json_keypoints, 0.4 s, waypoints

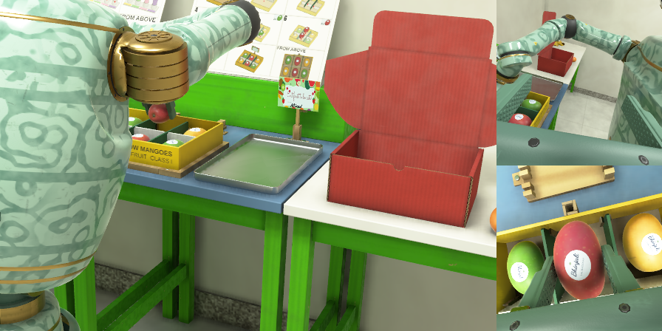R 610 -34 869, 45 -5 -89, -12 -99 -1, 53. L 346 195 1117, 2 -100 -7, -100 -2 0, 110. Base. Camera -939 -695 1334, 91 25 -34, 28 -96 4
{"right": {"points": [556.7, -28.6, 976.2, 614.5, 2.1, 869.2, 605.8, -70.3, 868.6]}, "left": {"points": [344.5, 315.0, 1125.3, 281.3, 194.3, 1116.9, 411.3, 196.3, 1117.0]}, "base": [0.0, 0.0, 0.000]}

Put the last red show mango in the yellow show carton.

{"right": {"points": [556.7, -28.7, 934.2, 613.9, 0.2, 827.0, 606.4, -68.4, 826.8]}, "left": {"points": [344.6, 314.8, 1124.7, 281.4, 194.1, 1116.3, 411.4, 196.0, 1116.5]}, "base": [-0.5, -0.3, 0.000]}
